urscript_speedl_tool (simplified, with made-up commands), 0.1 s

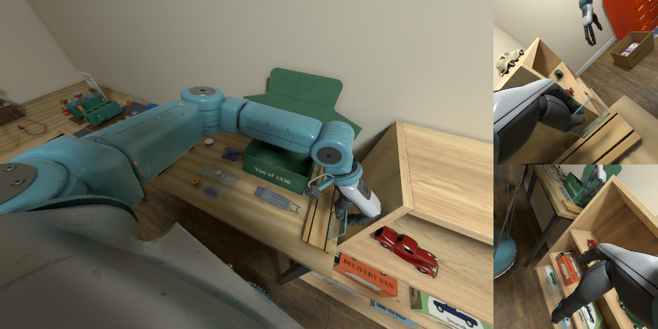R 431 473 -229, 0 100 1, -8 -1 100, 96, tips 15 -12 123, 21 106 124, 4 106 125. L 246 407 164, 0 100 0, -88 0 48, 0, tips 15 -41 123, 20 -54 125, 5 -53 125. Base. Head 35 50. Camera 1334, 0 77 64, 100 0 0

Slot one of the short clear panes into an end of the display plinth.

right: speedl(in_tool([0.000, 0.000, 0.000, 0.00, 0.00, 0.00]), a=5)
right: rq_move(0)
right: set_thumb([0.000, 0.000, 0.000])
right: set_index([0.000, 0.000, 0.000])
right: set_middle([0.000, 0.000, 0.000])
left: speedl(in_tool([0.004, 0.008, -0.104, 0.00, 0.00, 0.00]), a=5)
left: rq_move(255)
left: set_thumb([0.000, 0.000, 0.000])
left: set_index([0.000, 0.000, 0.000])
left: set_middle([0.000, 0.000, 0.000])
set_base([0.000, 0.000, 0.00])
set_head([0.00, 0.00])
